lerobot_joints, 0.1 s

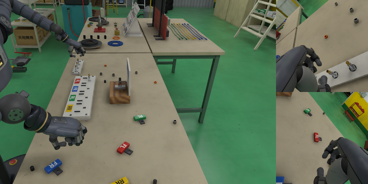R joints 50 109 -63 126 -92 33 -172, 401 -419 126, 6 1 -100, 96 26 6, 14, tips 17 27 107, 18 67 108, 6 44 74, -10 40 67, -21 39 60. L joints 30 106 -58 119 60 -24 41, 418 468 61, 6 0 -100, -100 0 -6, 14, tips 18 -26 107, 18 -68 108, 6 -43 75, -10 -40 66, -21 -39 60. Torso joints 654. Base. Camera 475 -925 621, 22 82 -52, 97 -24 3
{"right_j1.pos": 50.3, "right_j2.pos": 109.3, "right_j3.pos": -63.4, "right_j4.pos": 126.1, "right_j5.pos": -92.3, "right_j6.pos": 33.4, "right_j7.pos": -172.0, "right_grip.pos": 14, "right_thumb_x.pos": 17.1, "right_thumb_y.pos": 26.7, "right_thumb_z.pos": 106.6, "right_index_x.pos": 17.6, "right_index_y.pos": 66.8, "right_index_z.pos": 107.8, "right_middle_x.pos": 6.2, "right_middle_y.pos": 43.5, "right_middle_z.pos": 74.4, "right_ring_x.pos": -9.9, "right_ring_y.pos": 39.9, "right_ring_z.pos": 66.5, "right_little_x.pos": -21.5, "right_little_y.pos": 39.1, "right_little_z.pos": 59.9, "left_j1.pos": 29.7, "left_j2.pos": 106.3, "left_j3.pos": -57.7, "left_j4.pos": 119.4, "left_j5.pos": 60.2, "left_j6.pos": -23.6, "left_j7.pos": 41.2, "left_grip.pos": 15, "left_thumb_x.pos": 17.6, "left_thumb_y.pos": -26.3, "left_thumb_z.pos": 106.8, "left_index_x.pos": 17.5, "left_index_y.pos": -67.6, "left_index_z.pos": 108.0, "left_middle_x.pos": 6.5, "left_middle_y.pos": -43.4, "left_middle_z.pos": 74.6, "left_ring_x.pos": -9.7, "left_ring_y.pos": -39.8, "left_ring_z.pos": 66.3, "left_little_x.pos": -21.4, "left_little_y.pos": -38.7, "left_little_z.pos": 59.7, "t1.pos": 654.4, "forward.pos": 0.0, "left.pos": 0.0, "turn_left.pos": 0.0}

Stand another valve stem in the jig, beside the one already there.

{"right_j1.pos": 50.2, "right_j2.pos": 109.2, "right_j3.pos": -63.3, "right_j4.pos": 126.1, "right_j5.pos": -92.4, "right_j6.pos": 33.5, "right_j7.pos": -172.0, "right_grip.pos": 14, "right_thumb_x.pos": 17.1, "right_thumb_y.pos": 26.6, "right_thumb_z.pos": 106.6, "right_index_x.pos": 17.6, "right_index_y.pos": 66.9, "right_index_z.pos": 107.8, "right_middle_x.pos": 6.2, "right_middle_y.pos": 43.5, "right_middle_z.pos": 74.6, "right_ring_x.pos": -9.9, "right_ring_y.pos": 40.0, "right_ring_z.pos": 66.7, "right_little_x.pos": -21.3, "right_little_y.pos": 39.1, "right_little_z.pos": 60.0, "left_j1.pos": 29.7, "left_j2.pos": 105.2, "left_j3.pos": -58.4, "left_j4.pos": 119.2, "left_j5.pos": 58.4, "left_j6.pos": -23.6, "left_j7.pos": 41.9, "left_grip.pos": 14, "left_thumb_x.pos": 17.6, "left_thumb_y.pos": -26.4, "left_thumb_z.pos": 106.8, "left_index_x.pos": 17.5, "left_index_y.pos": -67.6, "left_index_z.pos": 108.0, "left_middle_x.pos": 6.5, "left_middle_y.pos": -43.4, "left_middle_z.pos": 74.7, "left_ring_x.pos": -9.8, "left_ring_y.pos": -39.7, "left_ring_z.pos": 66.4, "left_little_x.pos": -21.2, "left_little_y.pos": -38.6, "left_little_z.pos": 59.7, "t1.pos": 654.3, "forward.pos": 0.0, "left.pos": 0.0, "turn_left.pos": 0.0}
